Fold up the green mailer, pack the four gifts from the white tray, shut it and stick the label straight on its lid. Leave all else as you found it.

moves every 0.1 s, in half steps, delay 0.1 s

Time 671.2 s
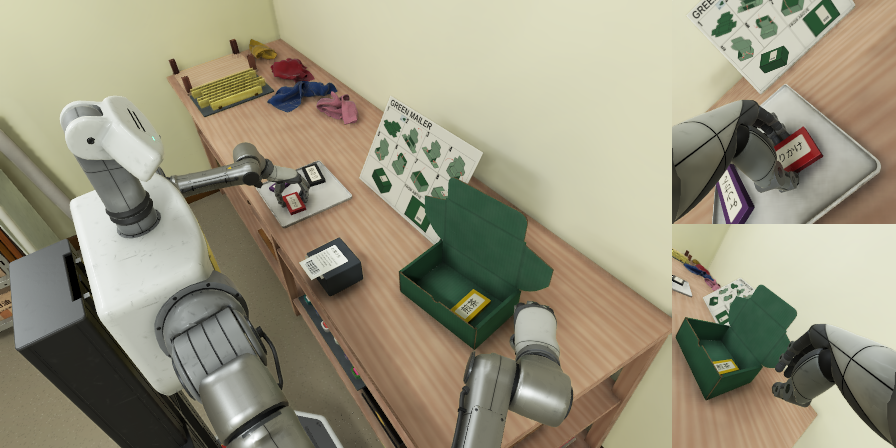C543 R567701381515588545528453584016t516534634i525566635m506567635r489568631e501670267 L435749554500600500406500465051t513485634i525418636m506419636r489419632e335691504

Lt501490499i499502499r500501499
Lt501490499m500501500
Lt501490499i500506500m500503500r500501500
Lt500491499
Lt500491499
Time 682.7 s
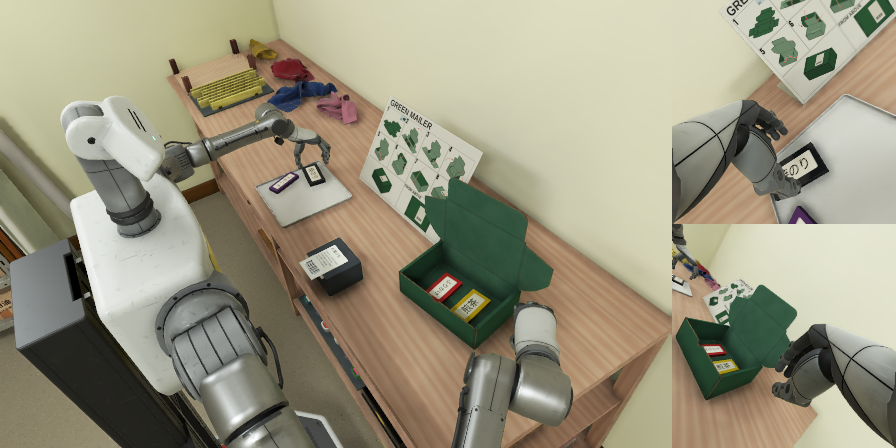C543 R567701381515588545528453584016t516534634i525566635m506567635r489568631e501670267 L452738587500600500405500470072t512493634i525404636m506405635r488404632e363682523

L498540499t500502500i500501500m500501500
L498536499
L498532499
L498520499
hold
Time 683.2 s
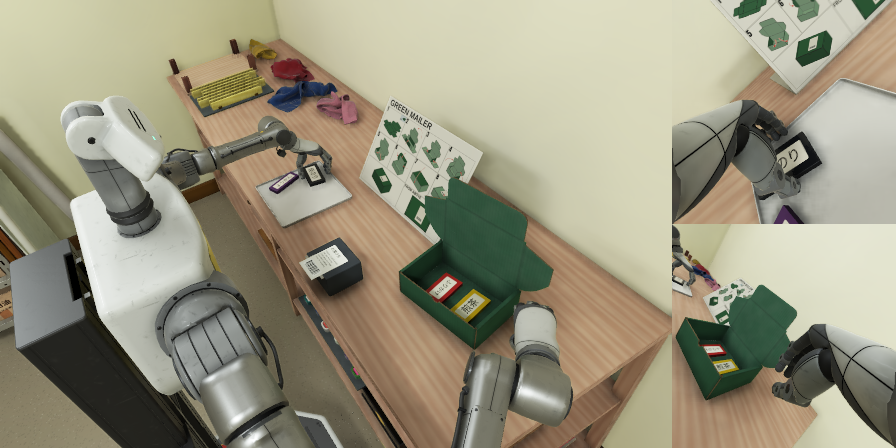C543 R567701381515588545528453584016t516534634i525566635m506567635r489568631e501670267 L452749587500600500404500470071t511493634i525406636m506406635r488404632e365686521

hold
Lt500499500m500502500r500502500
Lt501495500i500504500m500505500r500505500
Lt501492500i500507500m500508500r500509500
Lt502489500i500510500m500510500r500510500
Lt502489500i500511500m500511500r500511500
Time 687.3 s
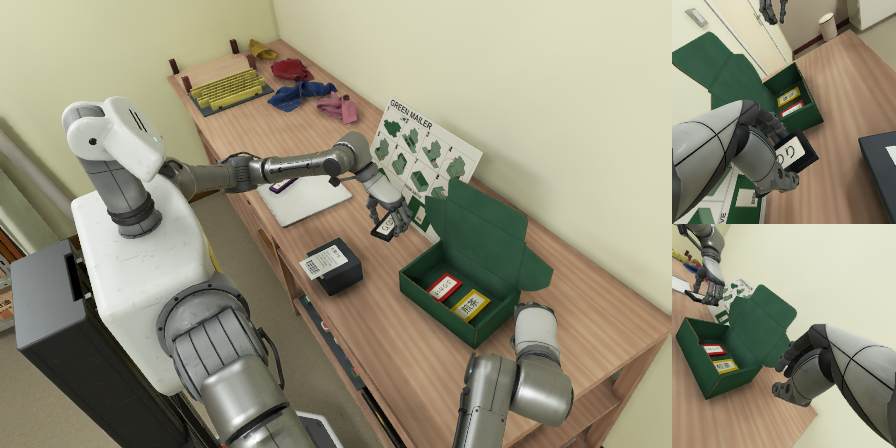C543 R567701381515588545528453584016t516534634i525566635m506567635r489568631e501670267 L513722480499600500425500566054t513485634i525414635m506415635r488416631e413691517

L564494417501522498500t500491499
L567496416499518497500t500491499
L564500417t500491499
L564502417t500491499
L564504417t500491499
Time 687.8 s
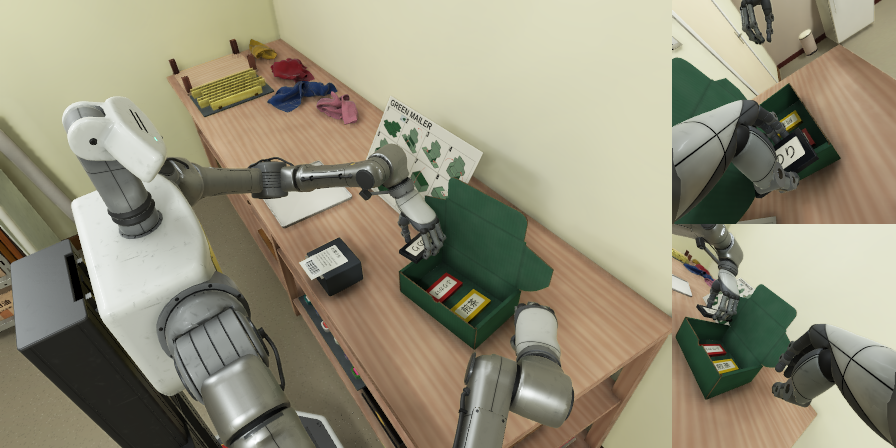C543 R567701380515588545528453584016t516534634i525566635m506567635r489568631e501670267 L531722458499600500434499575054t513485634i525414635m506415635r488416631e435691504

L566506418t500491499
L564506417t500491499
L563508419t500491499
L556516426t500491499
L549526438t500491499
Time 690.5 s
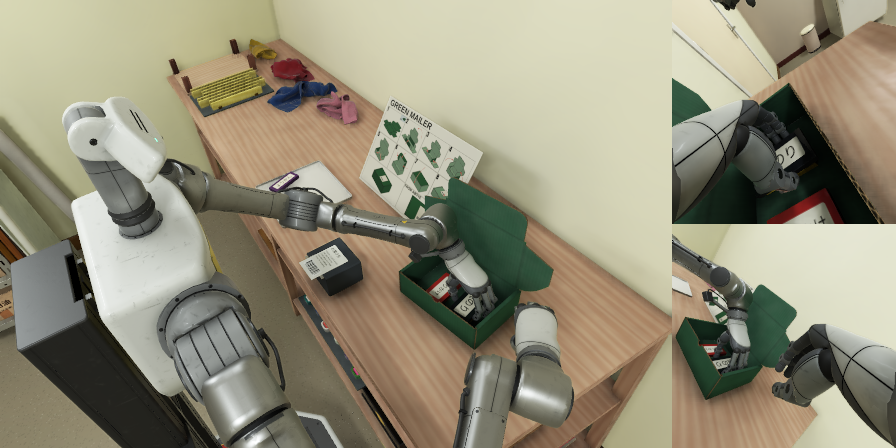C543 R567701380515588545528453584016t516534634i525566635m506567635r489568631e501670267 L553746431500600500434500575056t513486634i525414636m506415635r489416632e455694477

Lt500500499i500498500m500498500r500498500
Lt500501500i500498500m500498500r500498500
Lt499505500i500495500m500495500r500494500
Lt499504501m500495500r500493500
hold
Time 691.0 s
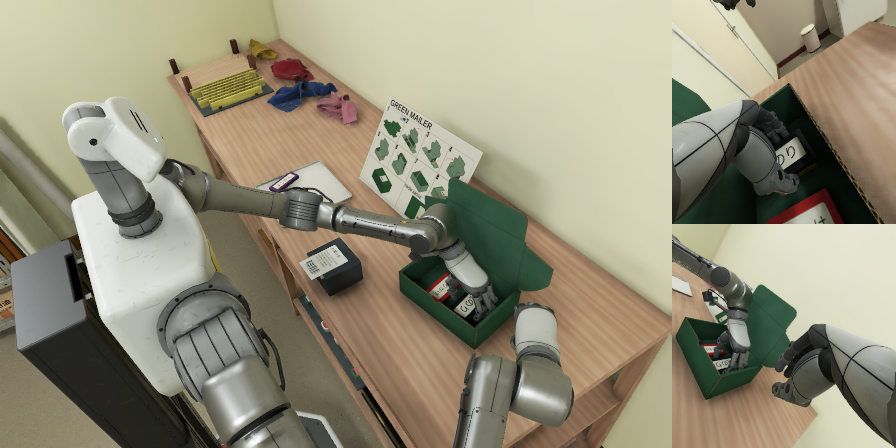C543 R567701380515588545528453584016t516534634i525566635m506567635r489568631e501670267 L553746431500600500434500575063t512489634i525410636m507411635r489411632e455694477

hold
L496482502t500499500
L496454502
L496428502
L492416505
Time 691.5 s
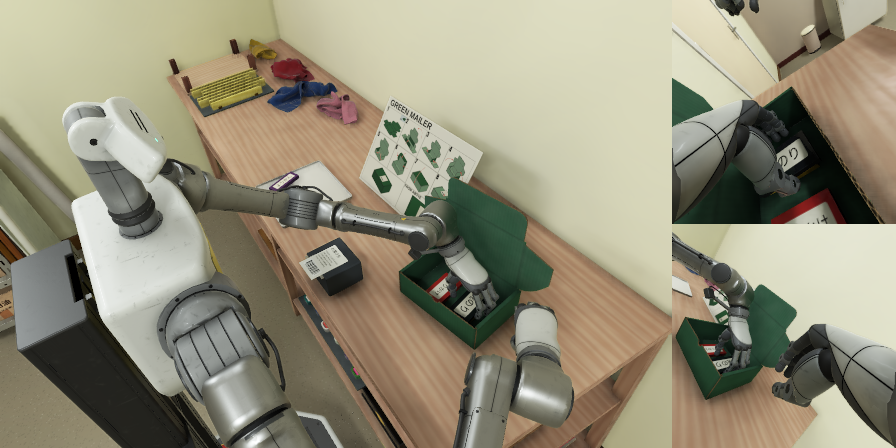C543 R567701381515588545528453584016t516534634i525566635m506567635r489568631e501670267 L553740431500600500434500575066t512490634i525408636m507408635r489407632e455692480

L482422515r500501500
L469436533
L452456553t500499500i500501500m500501500
L439474571t500494500i500503500m500502500
L431488580t500500499i500501500m500501500
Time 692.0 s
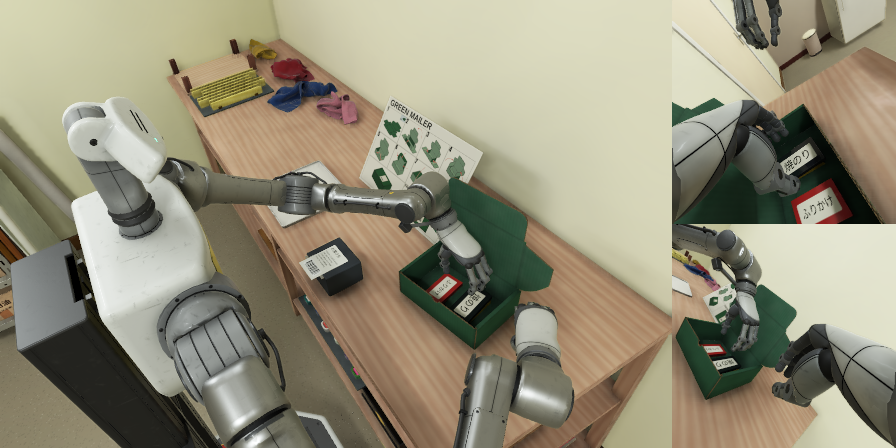C543 R567701380515588545528453584016t516534634i525566635m506567635r489568631e501670267 L546723439501600500434500575065t512490634i525409635m507408635r489408632e449690492

L427492582t500500499
L427492582t500502500r500501500
L426492584
L426494584
L429496583t500499500
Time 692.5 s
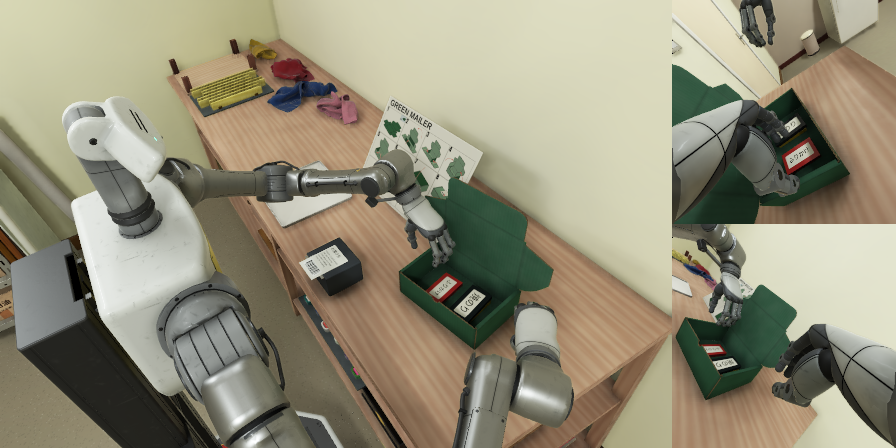C543 R567701380515588545528453584016t516534634i525566635m506567635r489568631e501670267 L528721460501600500434501575064t512489634i525409635m507409635r489409632e429691508

L431498584
L430500586
L430500586501498503500
L430502586501496503500
L432502585499496502500
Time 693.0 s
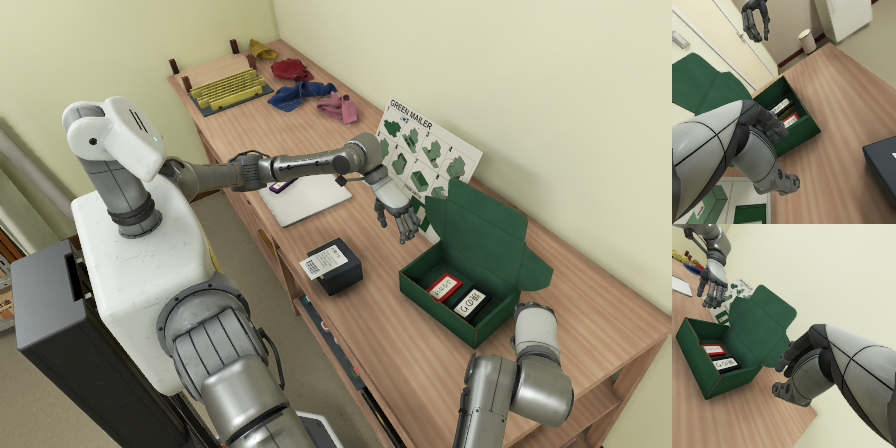C543 R567701381515588545528453584016t516534634i525566635m506567635r489568631e501670267 L510721482500600500433500574063t512488634i525409635m507409635r489409632e409688519

L432502585
L432502585500498500500
L432502585e429484518
L431502584502496501500
L431502584
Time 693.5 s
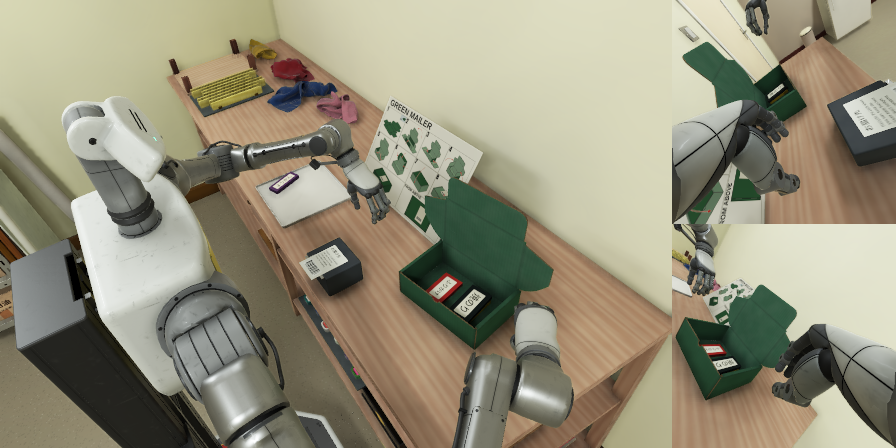C543 R567701381515588545528453584016t516534634i525566635m506567635r489568631e501670267 L492722504501600500432501573063t512488634i525409635m507409635r489409632e389684525

L431502584499498502500
L430504582499498502500
L426506579
L426506577502496501500
L426506577
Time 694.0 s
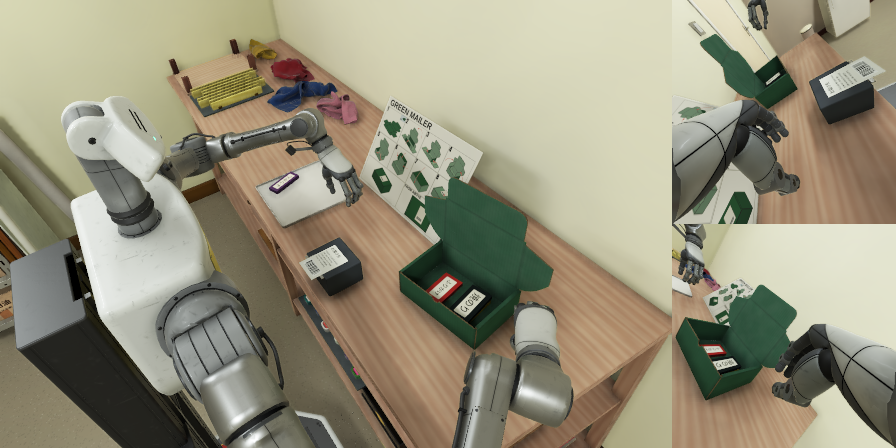C543 R567701381515588545528453584016t516534634i525566635m506567635r489568631e501670267 L474723526500600500430500571063t512488634i525409635m507409635r489409632e372677528

L426508577500498500500
L427508578500498500500
L428508578501496503500
L425508578
L426506577502498501500
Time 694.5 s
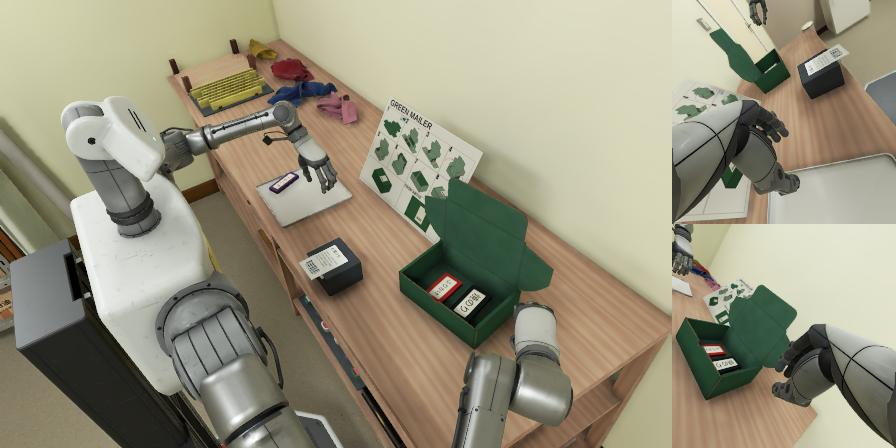C543 R567701381515588545528453584016t516534634i525566635m506567635r489568631e501670267 L455725547500600500428500569063t512488634i525409635m507409635r489409632e361671528

L426506577500498500500
L426506577500496500500
L426508577
L426506577502498501500
L431506573502498501500
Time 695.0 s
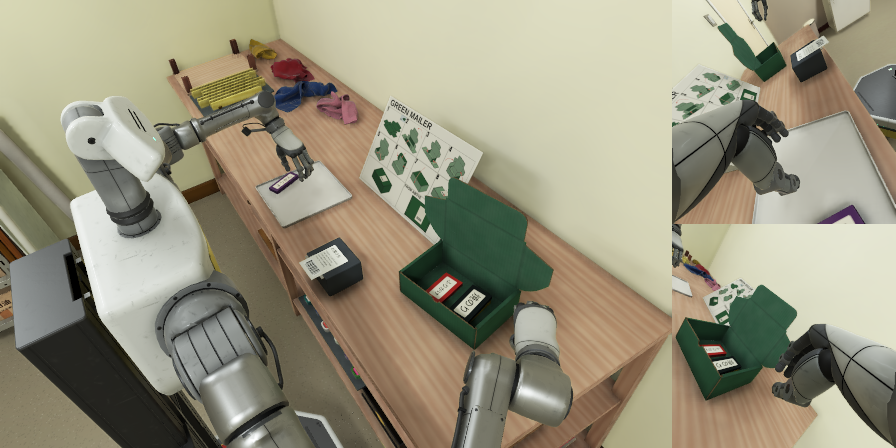C543 R567701381515588545528453584016t516534634i525566635m506567635r489568631e501670267 L436727567501600499426501567063t512488634i525409635m507409635r489409632e357668528

L434506567
L447504552501498503500
L470502531
L488500512
hold
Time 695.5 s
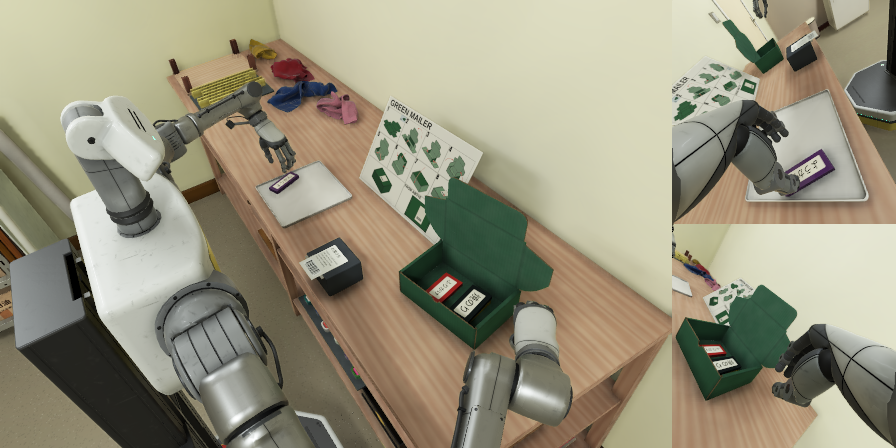C543 R567701381515588545528453584016t516534634i525566635m506567635r489568631e501670267 L423729581501600499425501566063t512488634i525409635m507409635r489409632e360667529

hold
hold
L498498499
hold
hold
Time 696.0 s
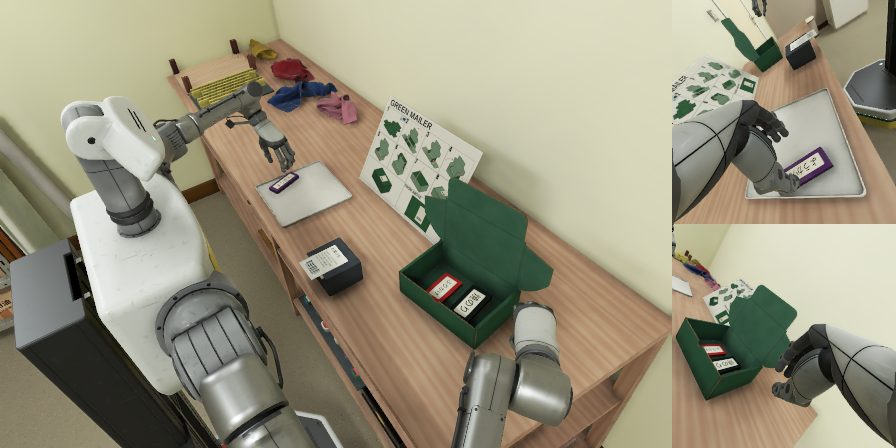C543 R567701381515588545528453584016t516534634i525566635m506567635r489568631e501670267 L423729582500600500425500566063t512488634i525409635m507409635r489409632e360666529

hold
hold
L501496494
hold
hold
hold
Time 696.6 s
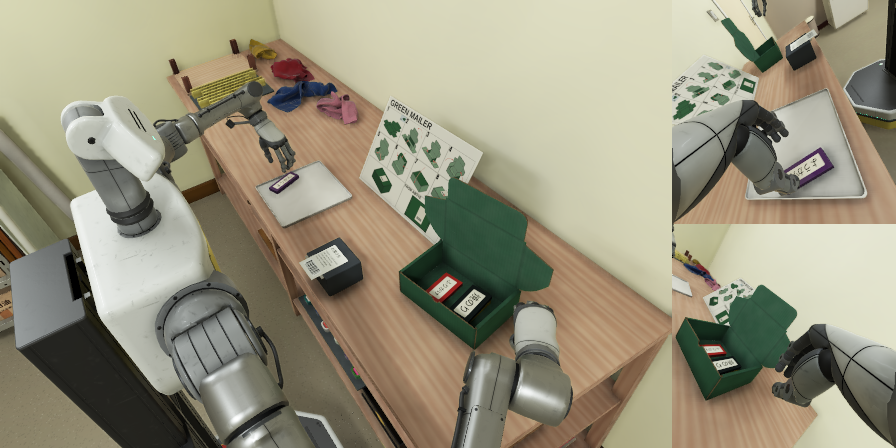C543 R567701381515588545528453584016t516534634i525566635m506567635r489568631e501670267 L423729581500600500425500566063t512488634i525409635m507409635r489409632e360666529

L495498501500484500500
L493498503500468500500
L491498504500462500500
L491498504501462498500e460490490
L492498505501462498500
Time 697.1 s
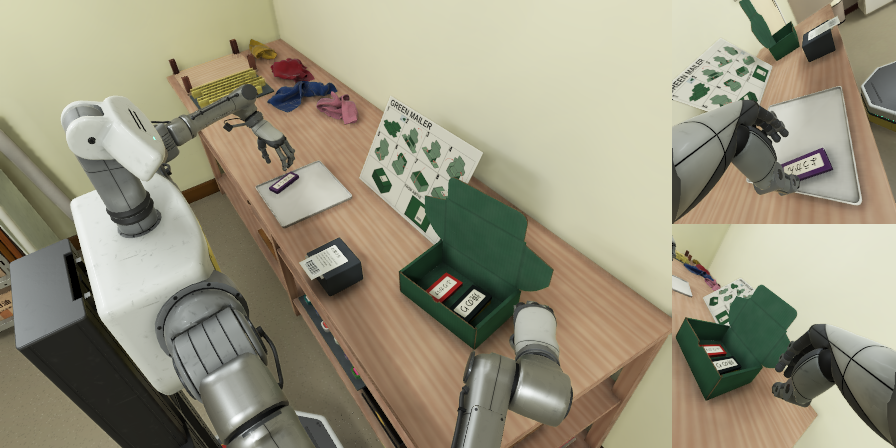C543 R567701381515588545528453584016t516534634i525566635m506567635r489568631e501670267 L422729582500600500411500546063t512488634i525409635m507409635r489409632e352665527

L492498505501462498500
L492496505500462500500
L491498504500462500500
L492498505501462498500
L491498504503462499500
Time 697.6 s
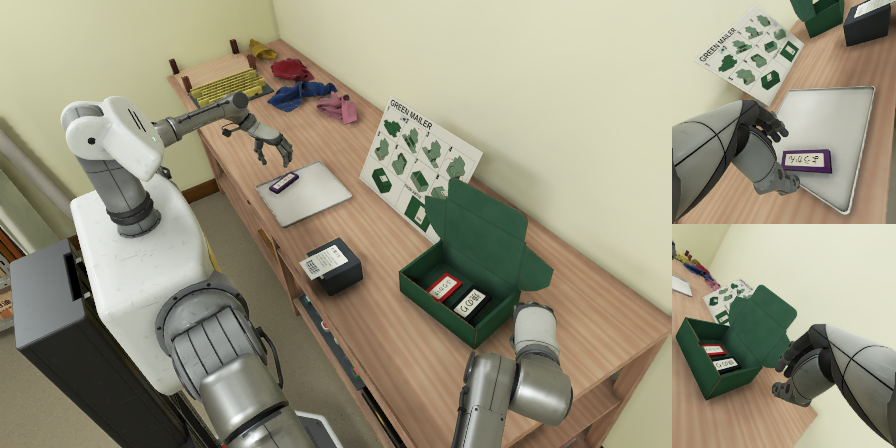C543 R567701381515588545528453584016t516534634i525566635m506567635r489568631e501670267 L420729584500600500401500513063t512488634i525409635m507409635r489409632e342663524

L491498504502462501500
L492498505500462500500
L492498505500462500500
L492498505501462498500
L491498504501462498500
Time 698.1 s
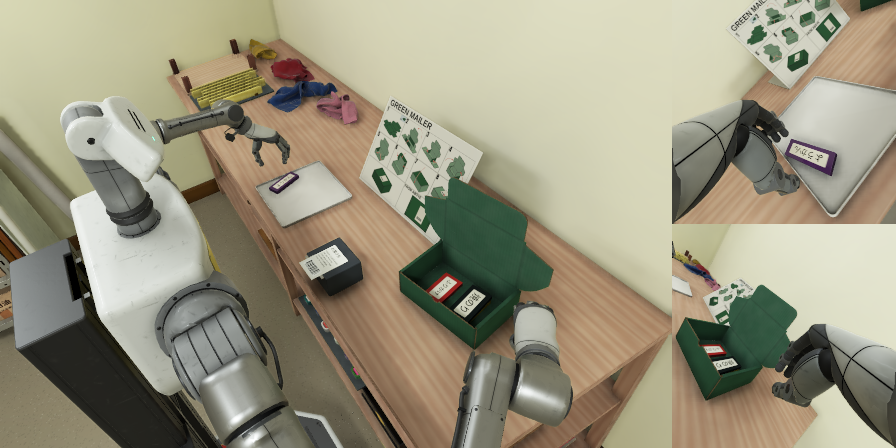C543 R567701381515588545528453584016t516534634i525566635m506567635r489568631e501670267 L418729586500600500403500478063t512488634i525409635m507409635r489409632e335658521

L491498504500462500500
L492498505502462501500
L493498503502462501500
L492498505501462498500e490498494
L492498505501462498500e490514489
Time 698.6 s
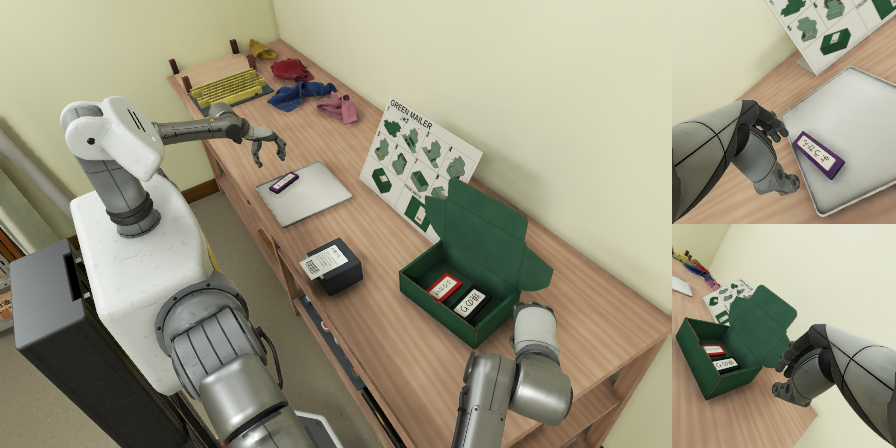C543 R567701381515588545528453584016t516534634i525566635m506567635r489568631e501670267 L416729588500600500416500446063t512488634i525409635m507409635r489409632e331655519

L491498504500462500500
L491500504500462500500
L492498505500462500500
L492498505501462498500
L492498505503462499500
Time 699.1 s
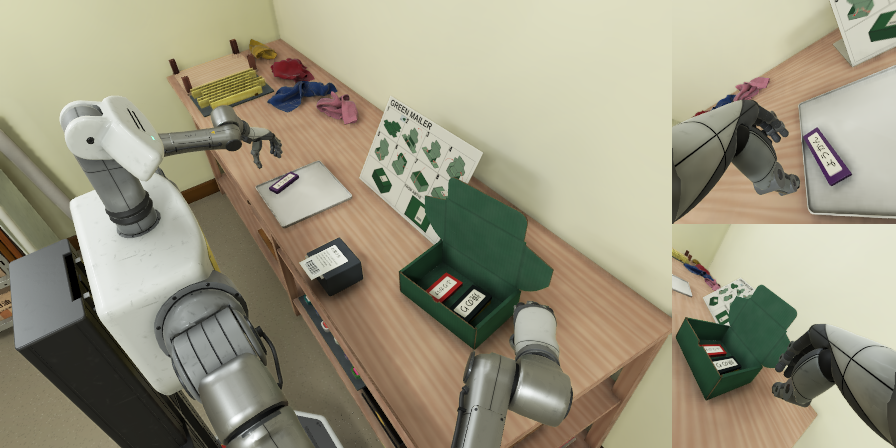C543 R567701381515588545528453584016t516534634i525566635m506567635r489568631e501670267 L414729589500600500439500420063t512488634i525409635m507409635r489409632e330664515

L492498505502462501500
L495498504500462500500
L492498505500462500500
L492498505500462500500
L492498505500462500500
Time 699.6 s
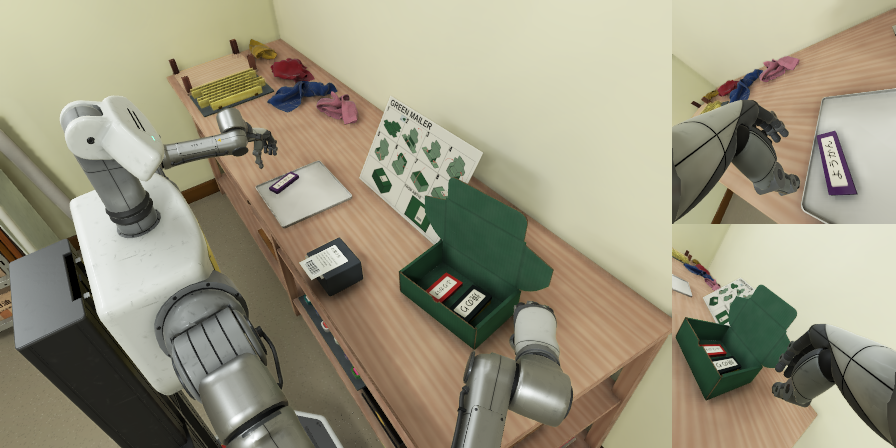C543 R567701381515588545528453584016t516534634i525566635m506567635r489568631e501670267 L413729591501600500470500404063t512488634i525409635m507409635r489409632e333673514

L492500505499462502500
L492498505501462503500
L492498505502462501500
L491498504500462500500e525516508
L492498505500462500500
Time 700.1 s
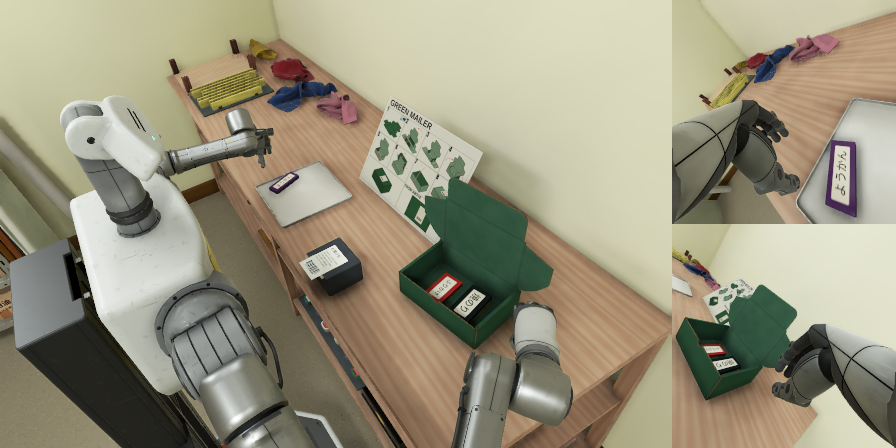C543 R567701381515588545528453584016t516534634i525566635m506567635r489568631e501670267 L411729593500600500505500400063t512488634i525409635m507409635r489409632e339679515

L492498505499462502500
L492498505499464502500
L492498505500464500500
L492498505502464501500
L493498503502468501500
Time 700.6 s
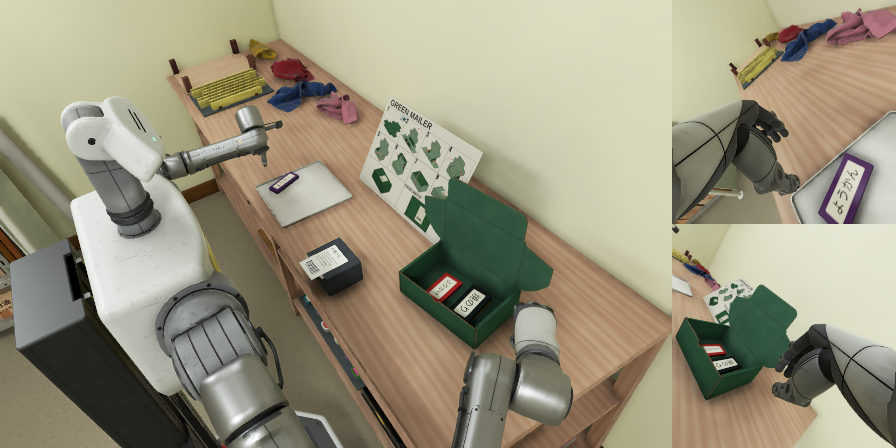C543 R567701381515588545528453584016t516534634i525566635m506567635r489568631e501670267 L409729594500600500538500408063t512488634i525409635m507409635r489409632e347684516

L495498501499478502500
L497500501500490500500
L498498499500496500500
hold
hold
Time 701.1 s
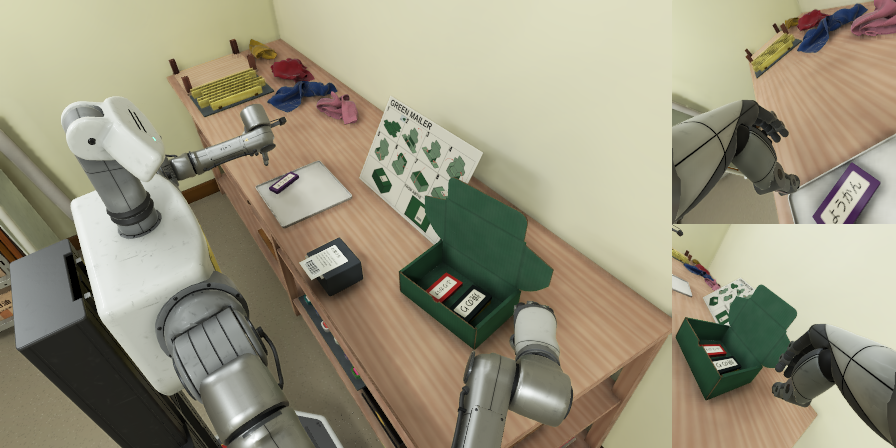C543 R567701381515588545528453584016t516534634i525566635m506567635r489568631e501670267 L408729595500600500548500412063t512488634i525409635m507409635r489409632e350685517

L498498499
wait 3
R499498497 L497498498
hold
L498498499
hold
hold
L500498496500516500500
L504498493500532500500
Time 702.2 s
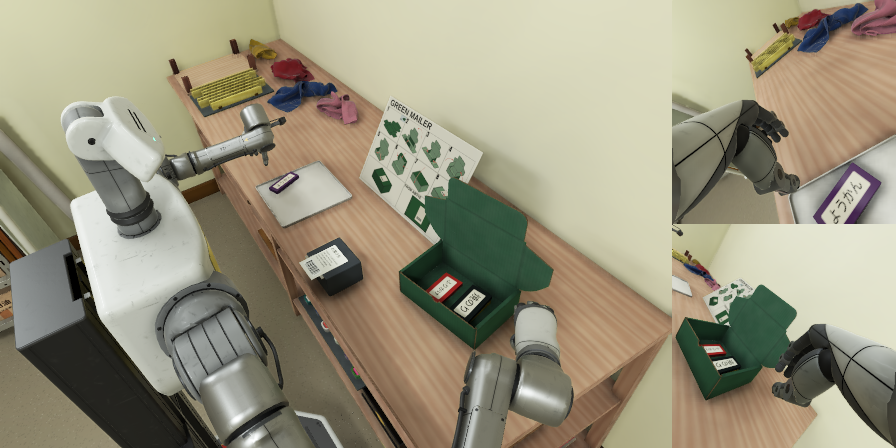C543 R567701381515588545528453584016t516534634i525566635m506567635r489568631e501670267 L408729595500600500547500412063t512488634i525409635m507409635r489409632e349685517

L502498492500538500500e464478494
L502498492500538500500
L502498492500538500500
L505498491501538498500
L504498493501538498500
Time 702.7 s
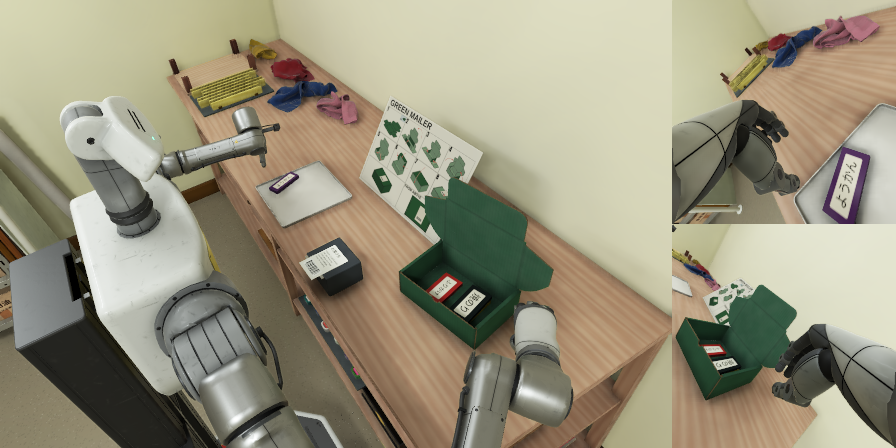C543 R567701381515588545528453584016t516534634i525566635m506567635r489568631e501670267 L410729593499600500515500401063t512488634i525409635m507409635r489409632e340680515

L504498493501538498500
L504498493500538500500
L503498490500538500500
L505496491499538497500
L504496493499538497500e478468501
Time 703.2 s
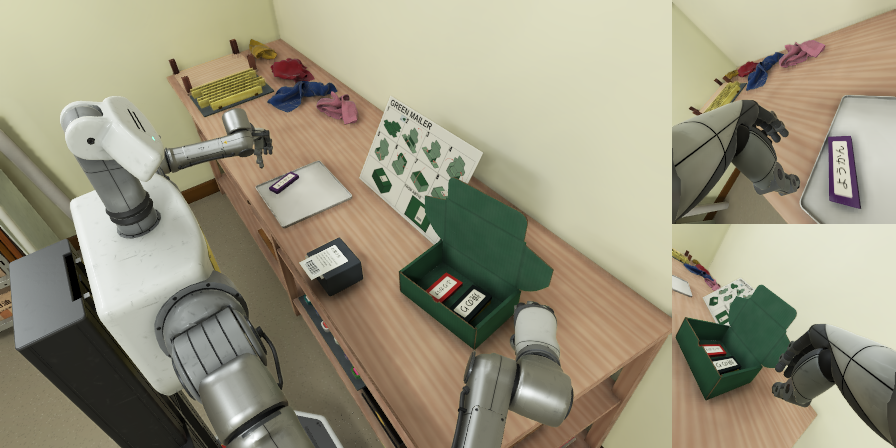C543 R567701381515588545528453584016t516534634i525566635m506567635r489568631e501670267 L411729592499600500480500402063t512488634i525409635m507409635r489409632e333674514

L504498493500538500500
L502500492500538500500
L504498493501538498500
L504496493501538498500
L503498490498536499500
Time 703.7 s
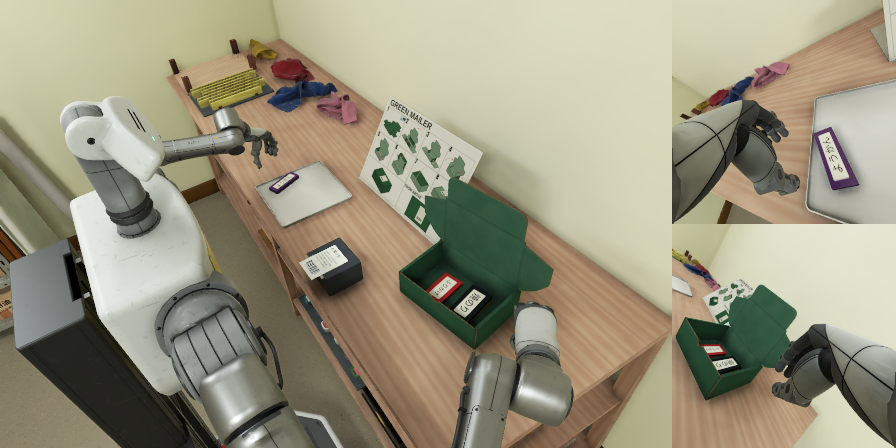C543 R567701381515588545528453584016t516534634i525566635m506567635r489568631e501670267 L413729590500600501447500415063t512488634i525409635m507409635r489409632e329665515

L503498490498538499500
L504498493500538500500
L504496493500538500500
L504496493500538500500
L502496492500538500500
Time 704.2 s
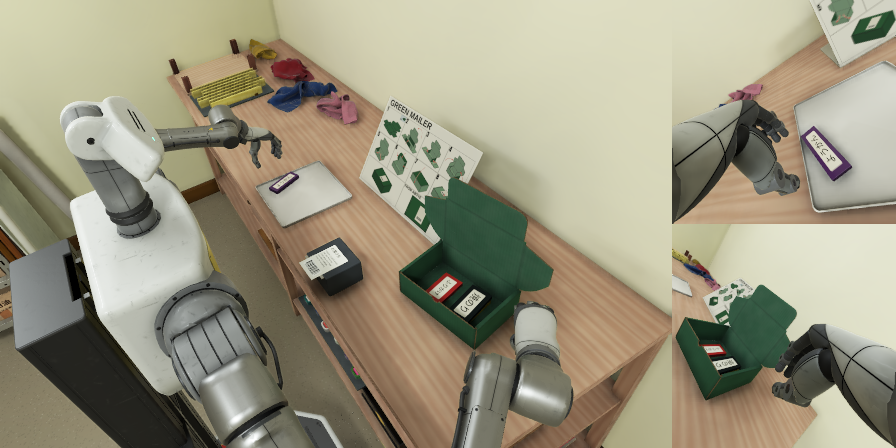C543 R567701381515588545528453584016t516534634i525566635m506567635r489568631e501670267 L414729589500600500421500438063t512488634i525409635m507409635r489409632e330654518

L502498492500538500500
L505496491500538500500
L504498493500538500500
L505498491498538499500
L505498491498538499500
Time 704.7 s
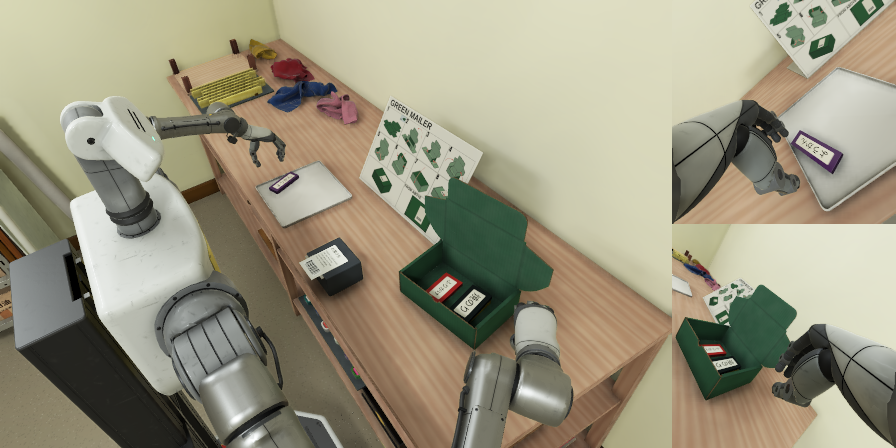C543 R567701381515588545528453584016t516534634i525566635m506567635r489568631e501670267 L415729587500600501405500469063t512488634i525409635m507409635r489409632e333653521

L505496491500538500500
L505498491500538500500
L505496491500538500500
L505498491499538502500
L502498492499538502500
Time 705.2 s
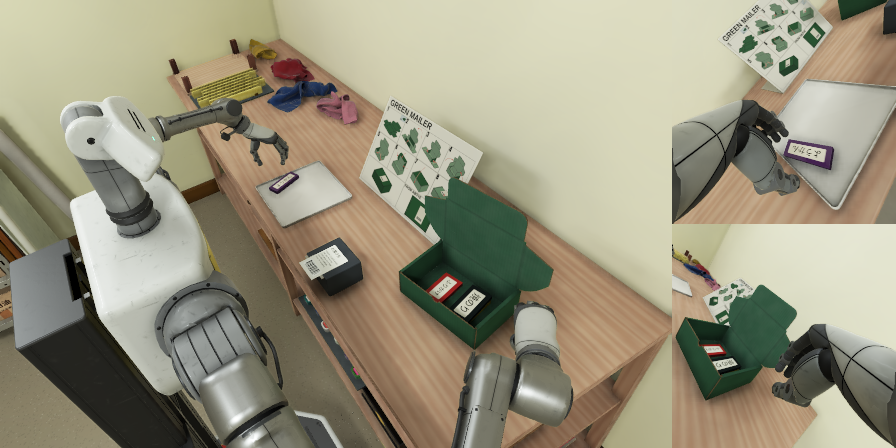C543 R567701381515588545528453584016t516534634i525566635m506567635r489568631e501670267 L417729585500600500400500503063t512488634i525409635m507409635r489409632e340659523

L503498490500538500500
L505496491500538500500
L505496491500538500500
L504498493500538500500
L504498493500538500500
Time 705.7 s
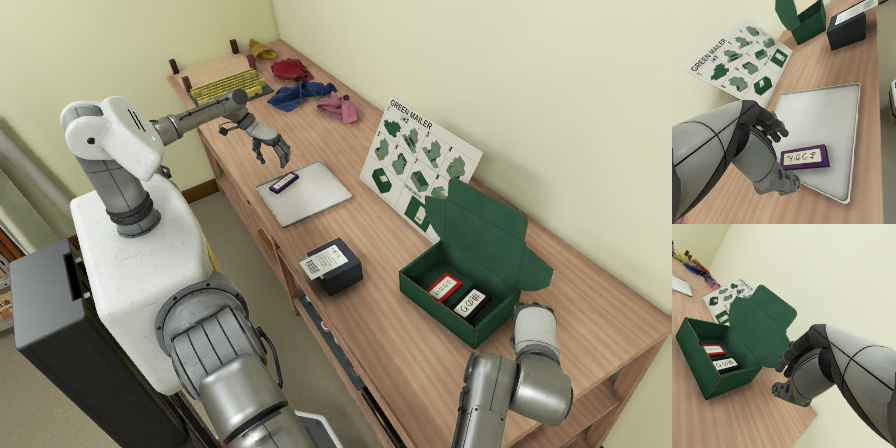C543 R567701381515588545528453584016t516534634i525566635m506567635r489568631e501670267 L419729584501600500407501537063t512488634i525409635m507409635r489409632e349663526

L504498493499538502500
L505498491501536503500
L504498493502532501500
L501498494500520500500
L500498496499510502500
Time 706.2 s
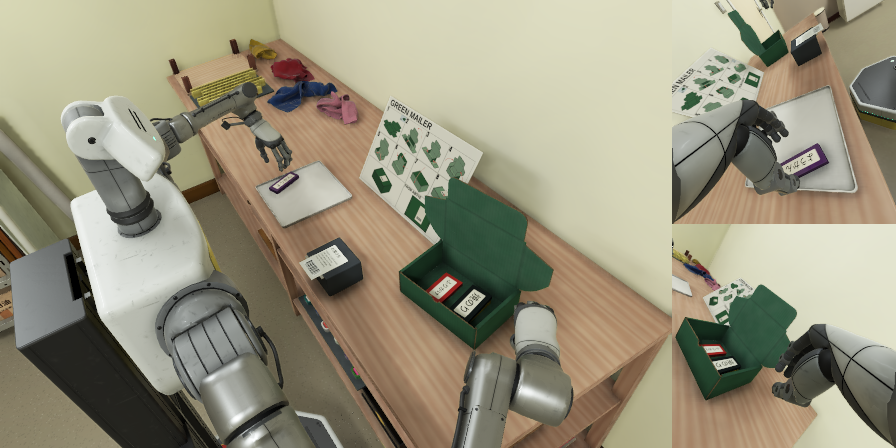C543 R567701381515588545528453584016t516534634i525566635m506567635r489568631e501670267 L420729582501600501423500564063t512488634i525409635m507409635r489409632e358665529

hold
hold
hold
L496496500501484498500e484492500
L493496503501470498500
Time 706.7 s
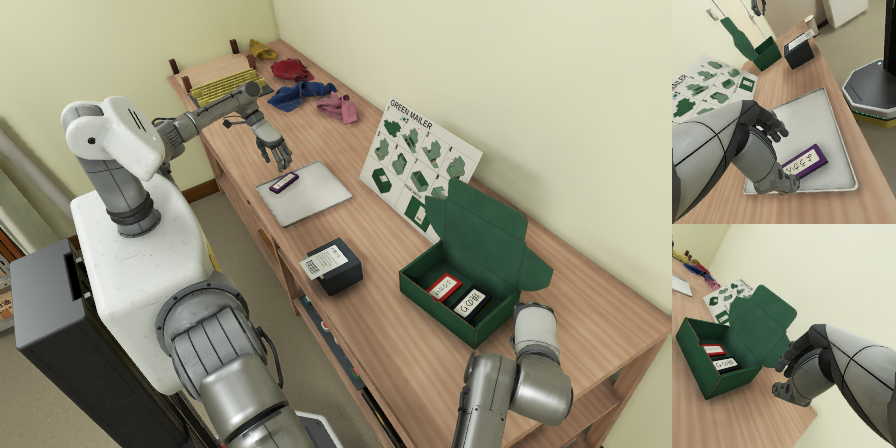C543 R567701381515588545528453584016t516534634i525566635m506567635r489568631e501670267 L420729582500600500424500565063t512488634i525409635m507409635r489409632e357664529

L491496504500462500500i500501500
L491498504500460500500
L492498505500460500500
L493498503501462498500
L492498505501462498500
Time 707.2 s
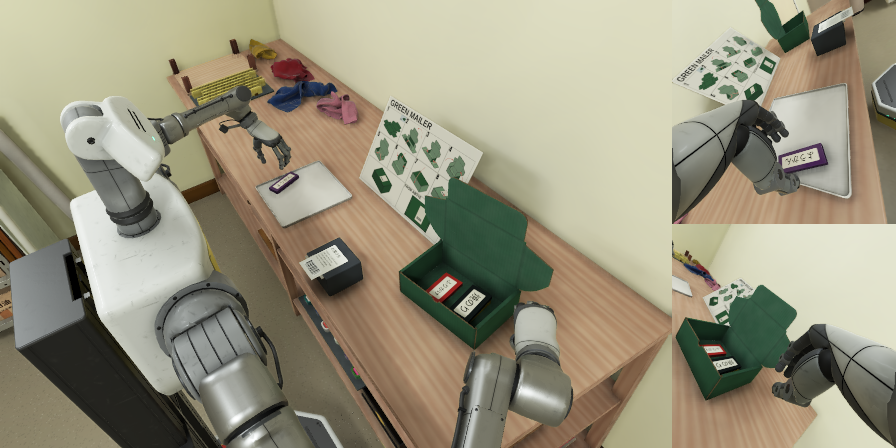C543 R567701381515588545528453584016t516534634i525566635m506567635r489568631e501670267 L418729584499600500407499536062t512488634i525410635m507409635r489409632e347662526

L491498504501462498500
L491498504500462500500
L492498502500462500500
L492496505501462498500e472472492
L493498503501462498500e473474491
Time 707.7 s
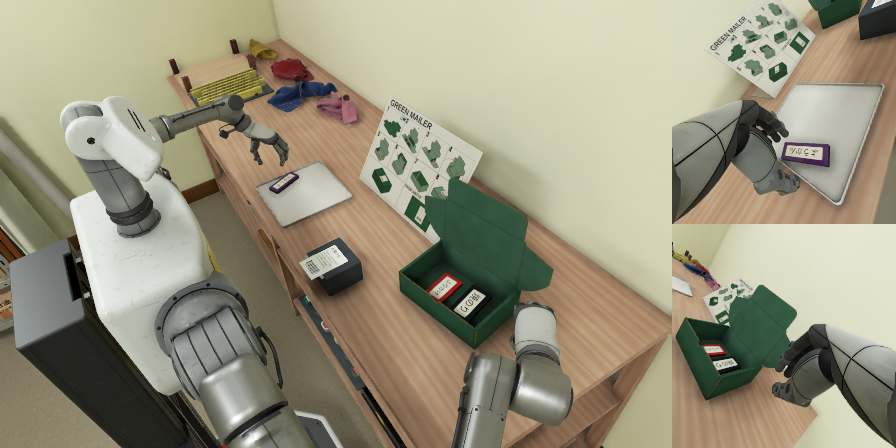C543 R567701381515588545528453584016t516534634i525566635m506567635r489568631e501670267 L417729585500600500400500501062t512488634i525410635m507409635r489409632e338657523

L492498505501462498500
L493498503500462500500
L491498504502462501500
L491498504502462501500
L491498504501462498500
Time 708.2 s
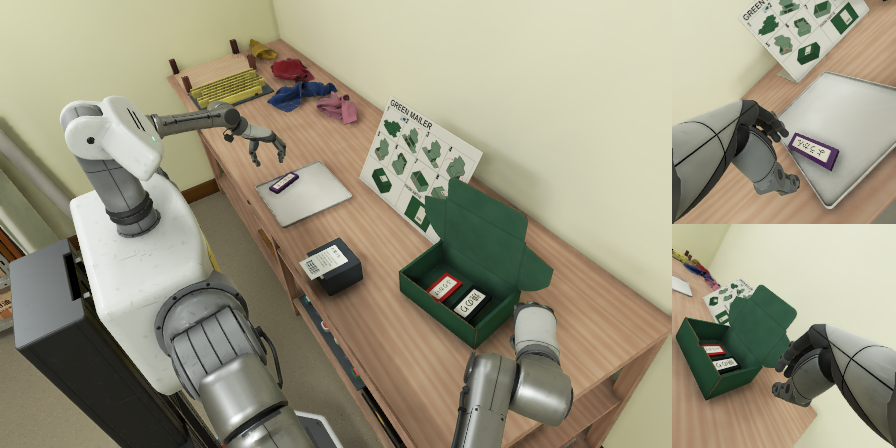C543 R567701381515588545528453584016t516534634i525566635m506567635r489568631e501670267 L415729587499600500406499467062t512488634i525410635m507409635r489409632e333650521

L493498503501462498500
L492498505500462500500
L492498505500462500500
L492498505500460500500
L493498503501460498500
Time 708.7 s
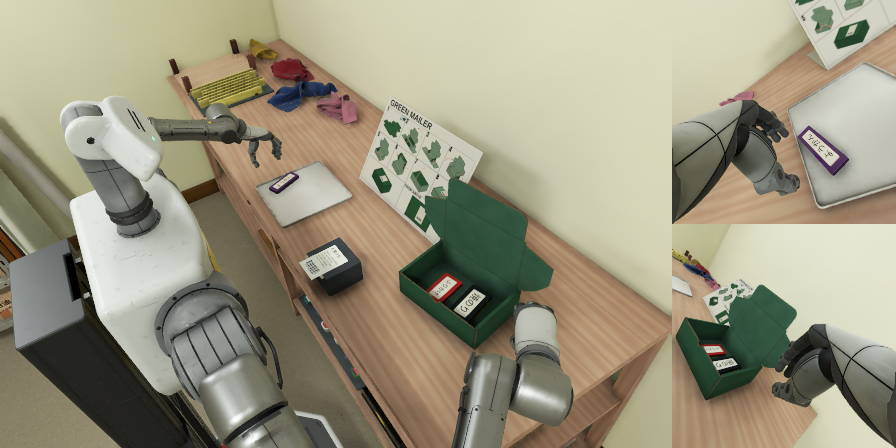C543 R567701381515588545528453584016t516534634i525566635m506567635r489568631e501670267 L413729589500600500422499437062t512488634i525410635m507409635r489409632e329651519

L492498505501462498500
L492500505502462501500
L492498505502462501500
L493498503500462500500
L493498503500462500500
